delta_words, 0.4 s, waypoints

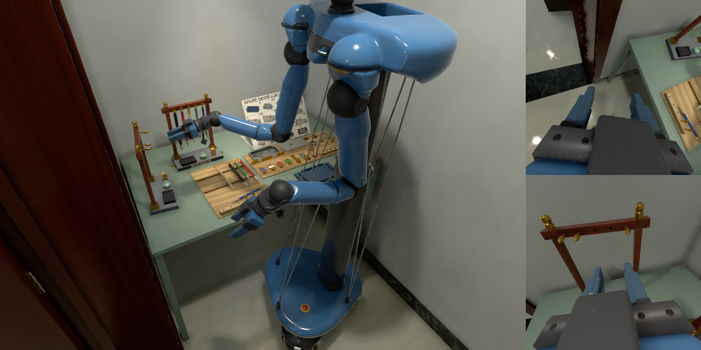R -434 753 1272, -92 23 -33, -36 -7 93, 36. L -99 788 737, -66 75 9, 0 -11 99, 62. Base. Camera 1851, -1 61 79, 100 1 0

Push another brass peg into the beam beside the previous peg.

R right 129 down 45 near 64 tipaway 12 cw 1 tipright 26 L left 1 close 1 B500500500
